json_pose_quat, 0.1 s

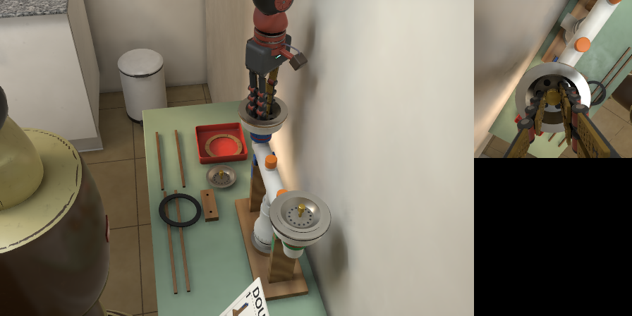R 583 133 328, 0 0 -100, -81 -59 1, 22. Camera 351 -675 1011, 15 69 -71, 98 -19 2
{"arm": {"position": [0.583, 0.133, 0.328], "rotation": [0.003, 0.892, -0.451, -0.001], "gripper": 0.022}}

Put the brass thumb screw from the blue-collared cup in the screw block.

{"arm": {"position": [0.583, 0.133, 0.330], "rotation": [0.004, 0.903, -0.430, -0.001], "gripper": 0.014}}
